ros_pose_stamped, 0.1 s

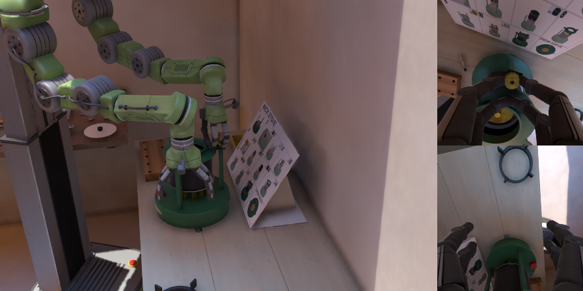R 610 -378 249, 0 0 -100, -96 -27 0, 119, tips 19 -67 146, 18 68 147, -18 67 147, -18 -68 147. L 612 -74 242, 0 0 -100, 68 -74 0, 17, tips 19 19 146, 18 -14 145, -18 -5 142, -18 5 142. Base. Camera 1011 -1473 1034, -23 84 -48, 97 25 -2
right_pose: {position: {x: 0.6098, y: -0.3780, z: 0.2492}, orientation: {x: 0.798, y: -0.603, z: 0.002, w: 0.000}}
right_gripper: {position: 0.1190}
right_thumb: {thumb_x: 0.0188, thumb_y: -0.0673, thumb_z: 0.1464}
right_index: {index_x: 0.0184, index_y: 0.0677, index_z: 0.1466}
right_middle: {middle_x: -0.0184, middle_y: 0.0673, middle_z: 0.1465}
right_ring: {ring_x: -0.0184, ring_y: -0.0678, ring_z: 0.1468}
left_pose: {position: {x: 0.6118, y: -0.0744, z: 0.2416}, orientation: {x: 0.931, y: 0.364, z: 0.001, w: 0.002}}
left_gripper: {position: 0.0172}
left_thumb: {thumb_x: 0.0192, thumb_y: 0.0192, thumb_z: 0.1461}
left_index: {index_x: 0.0184, index_y: -0.0140, index_z: 0.1454}
left_middle: {middle_x: -0.0184, middle_y: -0.0049, middle_z: 0.1418}
left_ring: {ring_x: -0.0184, ring_y: 0.0049, ring_z: 0.1418}
base: {forward: 0.0000, left: 0.0000, turn_left: 0.000}

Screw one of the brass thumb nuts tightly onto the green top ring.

right_pose: {position: {x: 0.6095, y: -0.3778, z: 0.2495}, orientation: {x: 0.798, y: -0.603, z: 0.002, w: 0.000}}
right_gripper: {position: 0.1192}
right_index: {index_x: 0.0184, index_y: 0.0679, index_z: 0.1465}
right_middle: {middle_x: -0.0184, middle_y: 0.0669, middle_z: 0.1467}
right_ring: {ring_x: -0.0184, ring_y: -0.0674, ring_z: 0.1475}
left_pose: {position: {x: 0.6095, y: -0.0721, z: 0.2426}, orientation: {x: 0.958, y: 0.285, z: 0.001, w: 0.002}}
left_gripper: {position: 0.0023}
left_thumb: {thumb_x: 0.0187, thumb_y: -0.0105, thumb_z: 0.1309}
left_index: {index_x: 0.0184, index_y: 0.0217, index_z: 0.1228}
left_middle: {middle_x: -0.0184, middle_y: 0.0218, middle_z: 0.1242}
left_ring: {ring_x: -0.0184, ring_y: -0.0216, ring_z: 0.1241}
base: {forward: -0.0001, left: 0.0002, turn_left: 0.000}
